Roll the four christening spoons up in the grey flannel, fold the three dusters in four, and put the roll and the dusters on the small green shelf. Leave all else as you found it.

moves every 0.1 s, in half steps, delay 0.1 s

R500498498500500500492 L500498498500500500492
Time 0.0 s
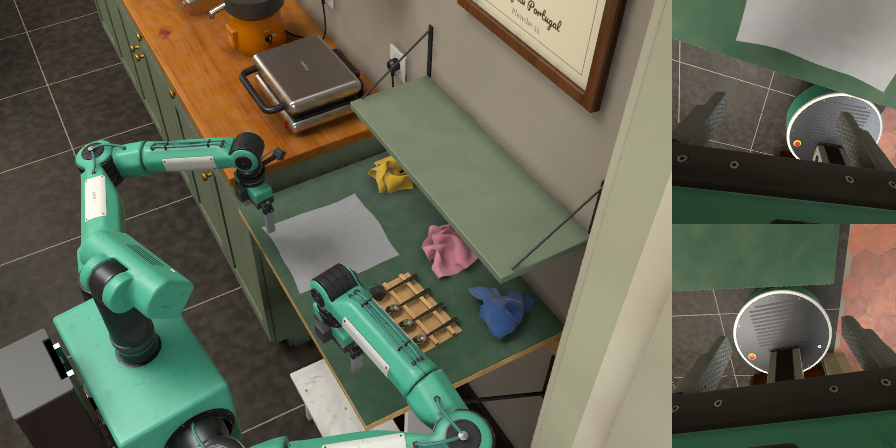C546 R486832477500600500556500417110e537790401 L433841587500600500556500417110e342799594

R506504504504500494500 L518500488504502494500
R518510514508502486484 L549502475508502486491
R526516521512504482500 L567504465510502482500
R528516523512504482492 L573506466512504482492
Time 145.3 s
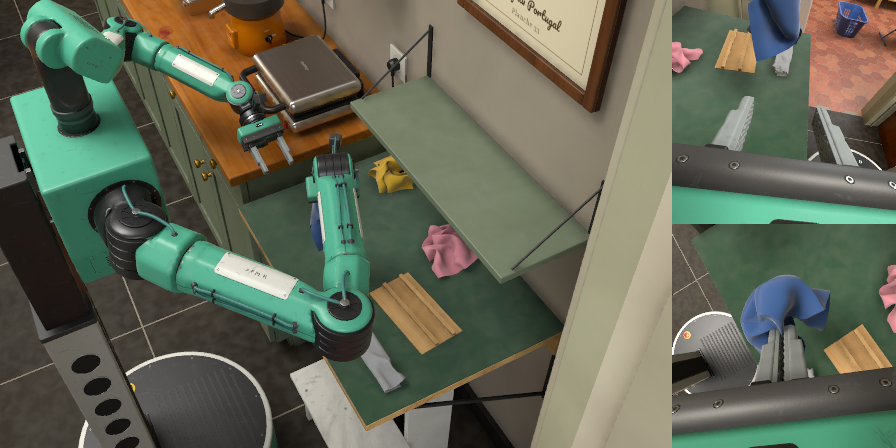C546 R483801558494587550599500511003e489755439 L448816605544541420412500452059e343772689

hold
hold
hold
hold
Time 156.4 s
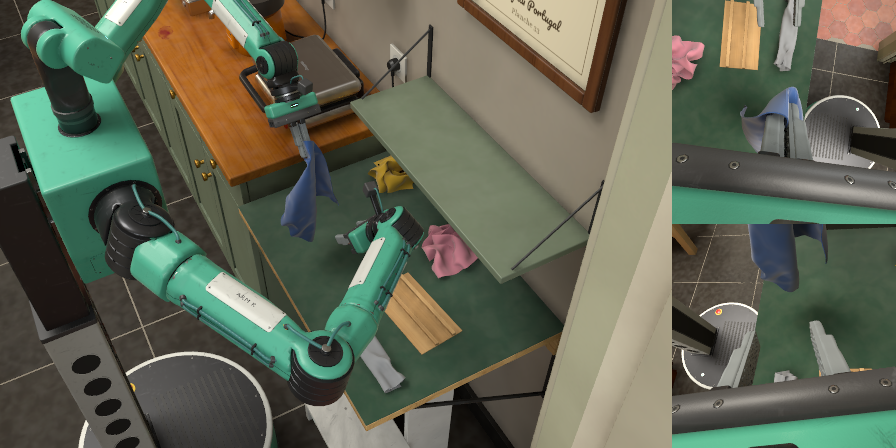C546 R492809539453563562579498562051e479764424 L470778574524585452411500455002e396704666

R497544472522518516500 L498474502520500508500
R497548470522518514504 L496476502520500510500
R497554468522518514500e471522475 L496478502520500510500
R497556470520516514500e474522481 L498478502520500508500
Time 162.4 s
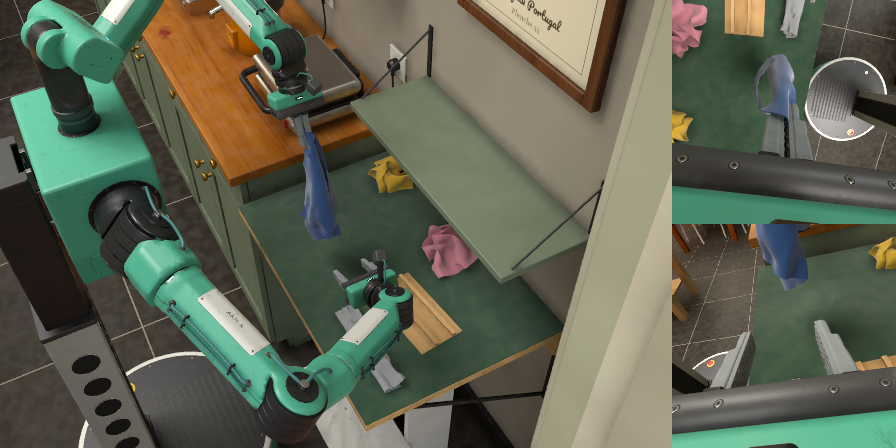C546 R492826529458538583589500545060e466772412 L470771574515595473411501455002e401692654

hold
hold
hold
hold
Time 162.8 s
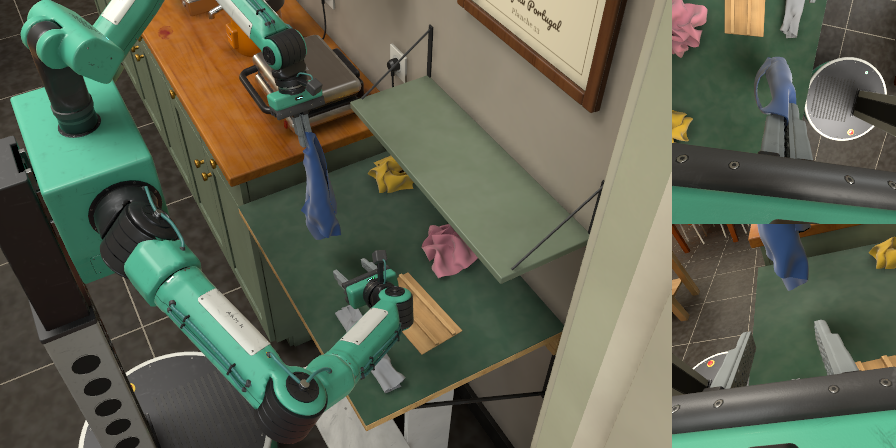C546 R492826529458538583589500545060e466772412 L470771574515595473411501455002e401692654

hold
hold
hold
hold
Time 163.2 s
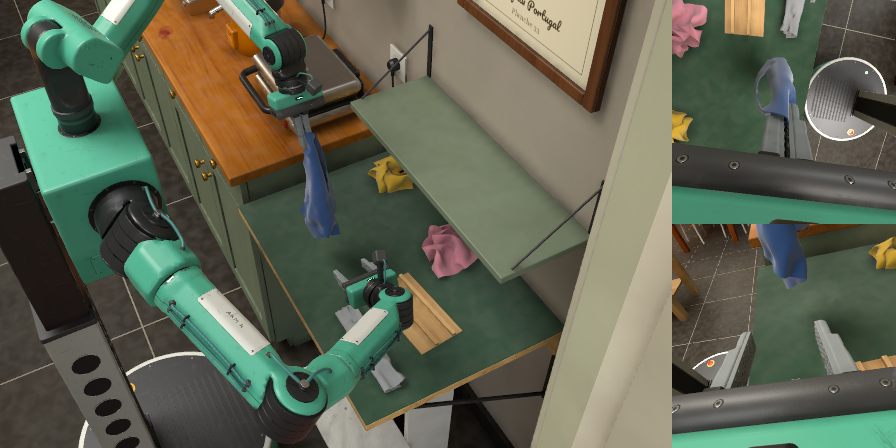C546 R492826529458538583589500545060e466772412 L470771574515595473411501455002e401692654

hold
L496496502502486504500
L496496504504472506500e499474476
L496496504504466506500
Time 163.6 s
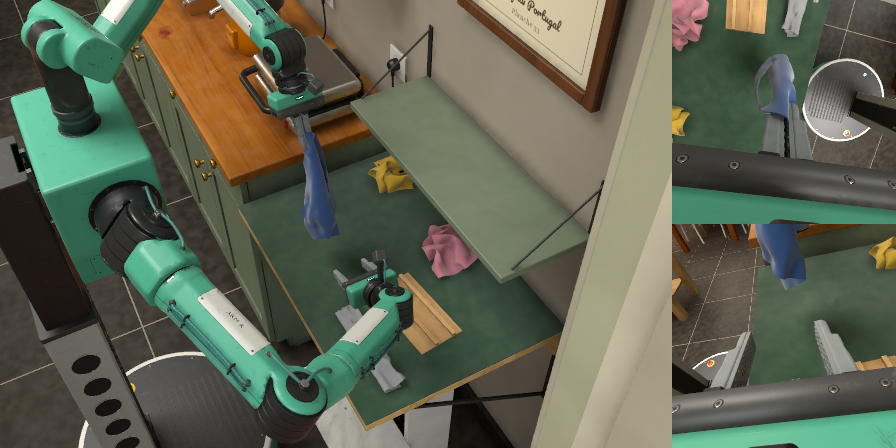C546 R492826529458538583589500545060e466772412 L470771574514596474414499448002e401691653

L494494502504466508500
L494494502504466508500
L496496504504466508500e503474470
L496496504504466508500
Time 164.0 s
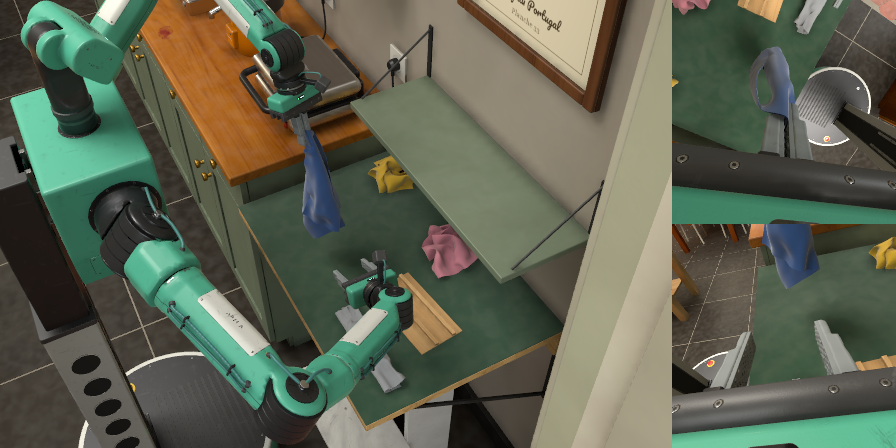C546 R492826529458538583589500545060e466772412 L470770574515597481431496428002e400685648

L496494504504468508500
L496494504506468508500
L496496504504466508500e503478466
L496496502504466506500
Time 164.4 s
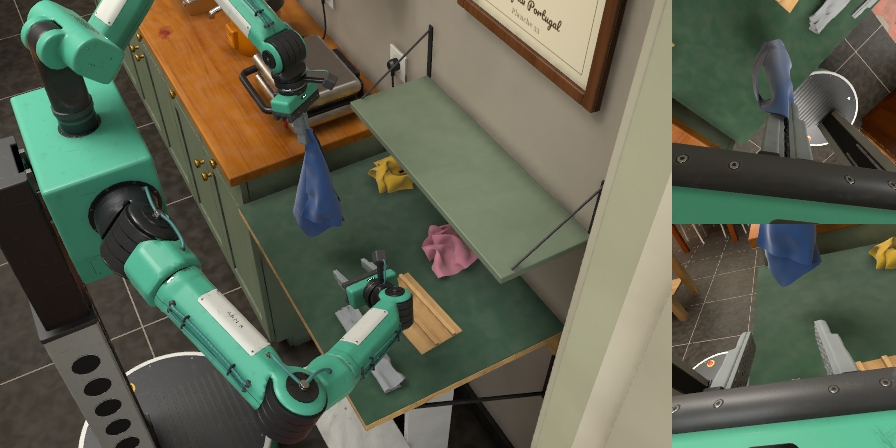C546 R492826529458538583589500545060e466772412 L469769575512598488451495413002e400679641

L496496502504466506500
L496494504504466508500
L494496504504466508500e510498484
L496496504504466508500e514506490
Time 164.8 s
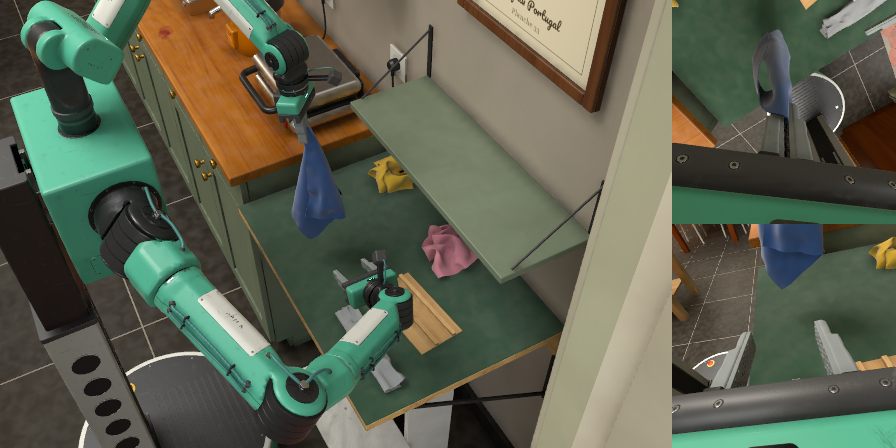C546 R492826529458538583589500545060e466772412 L469769575509599493476496403002e400675635

L496498504504468508500
L496498502504466508500
L496496502504466508500e512504488
L494496502504468506500e516512498
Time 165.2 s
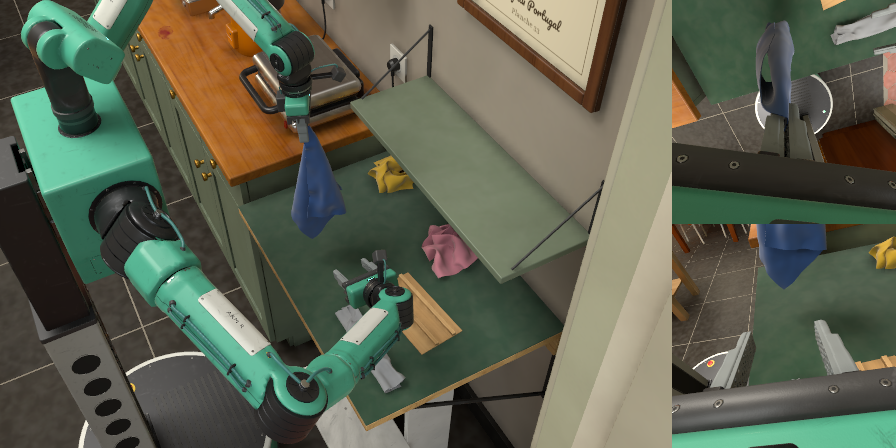C546 R492826529458538583589500545060e466772412 L469769576504600498502498400002e402674632

L496498504504466506500
L496500504500466508500e514518506
L496500502494468508500e513530526
L496498504490468508500
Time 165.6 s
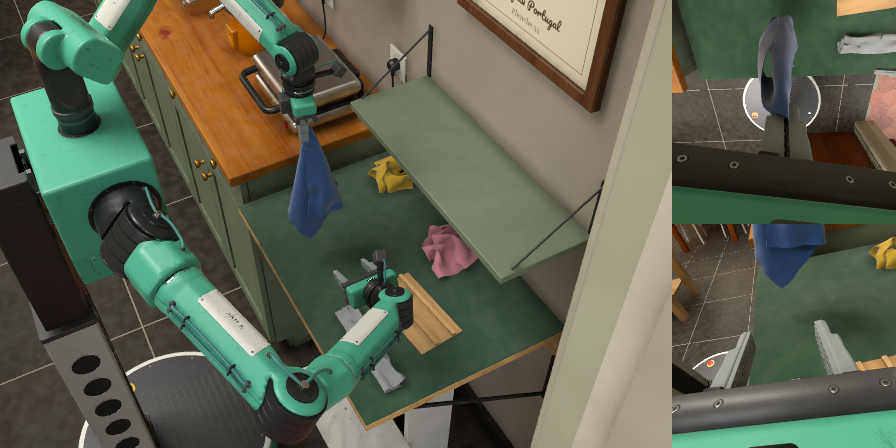C546 R492826529458538583589500545060e466772412 L469769576498600499527500404002e404676632

L496498504488468508500e507524528
L494498504490468508500e509530532
L494498502490468508500
L494498502490468508500e503524526
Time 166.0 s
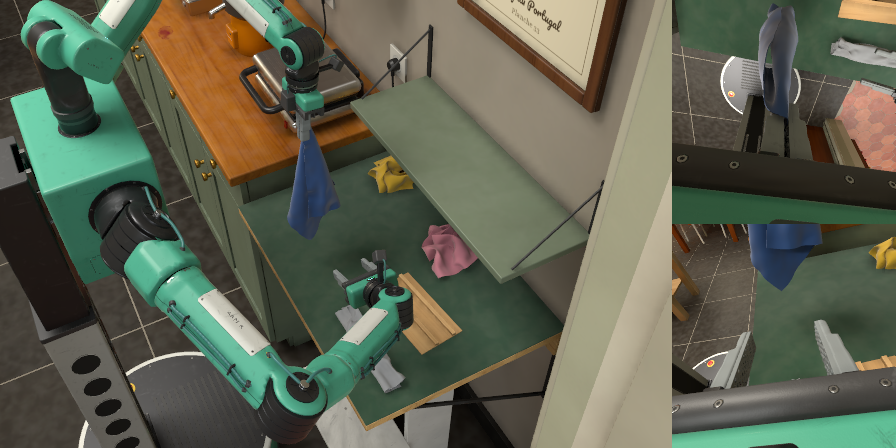C546 R492826529459538583589500545060e466772412 L468769576494599490550495414002e405682638

L494498502490468508500e505530530
L496498502490468508500
L496498502490466508500
L494500502490466508500e499522524
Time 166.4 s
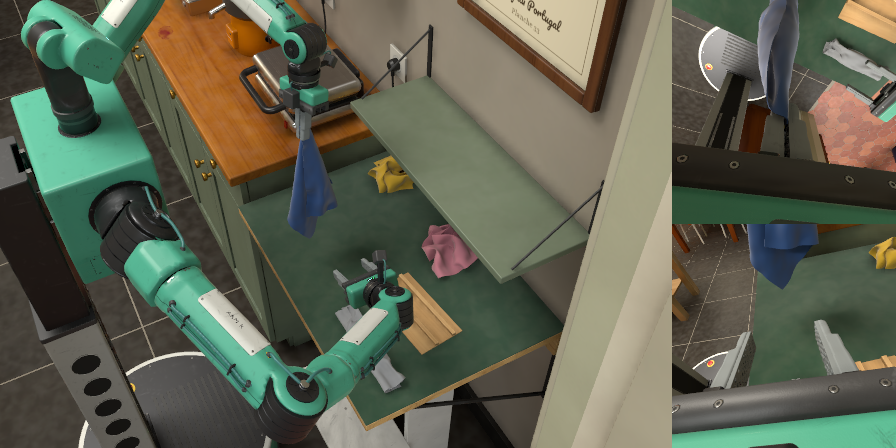C546 R492826529458538583589500545060e466772412 L468768577491598481570492429002e405686644

L494498502490468508500e499532532
L494498504490468508500
L494498504490468508500
L494498502490468508500e495518524
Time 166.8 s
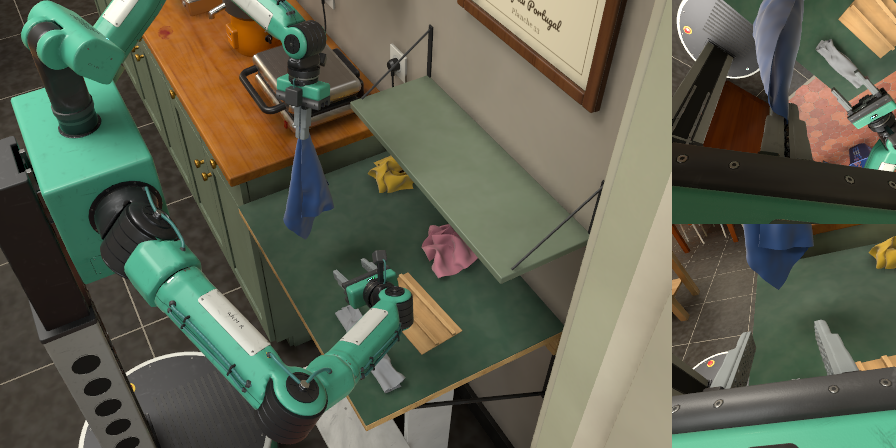C546 R492826529458538583589500545060e466772412 L468769577491595471586492450002e403690650

L494498500490468508500e495528530
L496498502490468508500
L496498504490468508500
L494498502492468508500e490516522
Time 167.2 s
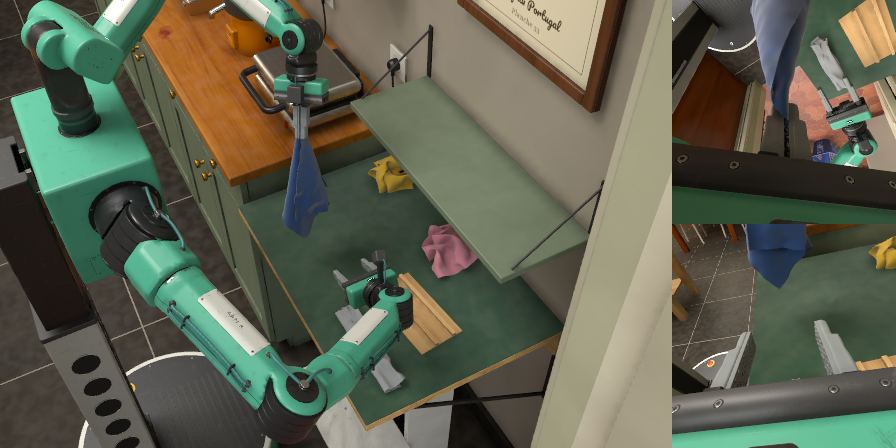C546 R492826529458538583589500545060e466772412 L467769577494592462596495473002e401693655

L494498502492468506500e491526528
L494498502490468506500
L494498502490470508500
L496498502494480504500
